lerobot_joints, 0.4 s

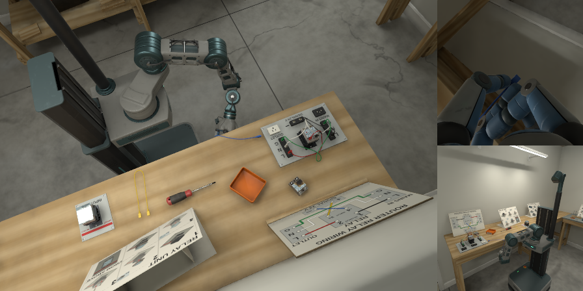R joints -44 62 94 80 63 18 3, 326 -238 672, -52 -72 -46, 81 -59 0, 1, tips 0 -12 159, -23 0 98, 0 8 154, 12 0 135. Torso joints 575. Base. Camera 201 -740 1996, 8 38 -92, 92 -38 -7
{"j1.pos": -43.7, "j2.pos": 62.1, "j3.pos": 94.1, "j4.pos": 80.2, "j5.pos": 63.3, "j6.pos": 18.1, "j7.pos": 2.7, "grip.pos": 0, "thumb_x.pos": 0.0, "thumb_y.pos": -11.9, "thumb_z.pos": 158.7, "index_x.pos": -22.8, "index_y.pos": 0.0, "index_z.pos": 98.0, "middle_x.pos": 0.0, "middle_y.pos": 7.7, "middle_z.pos": 154.3, "ring_x.pos": 12.1, "ring_y.pos": 0.0, "ring_z.pos": 135.2, "t1.pos": 575.5, "forward.pos": 0.0, "left.pos": 0.0, "turn_left.pos": 0.0}

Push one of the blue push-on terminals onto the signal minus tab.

{"j1.pos": -43.3, "j2.pos": 61.9, "j3.pos": 92.5, "j4.pos": 80.6, "j5.pos": 62.5, "j6.pos": 20.3, "j7.pos": 1.5, "grip.pos": 0, "thumb_x.pos": 0.0, "thumb_y.pos": 2.1, "thumb_z.pos": 150.7, "index_x.pos": -23.4, "index_y.pos": 0.0, "index_z.pos": 98.9, "middle_x.pos": 0.0, "middle_y.pos": -1.9, "middle_z.pos": 148.9, "ring_x.pos": 13.8, "ring_y.pos": 0.0, "ring_z.pos": 134.1, "t1.pos": 575.5, "forward.pos": 0.0, "left.pos": 0.0, "turn_left.pos": 0.0}
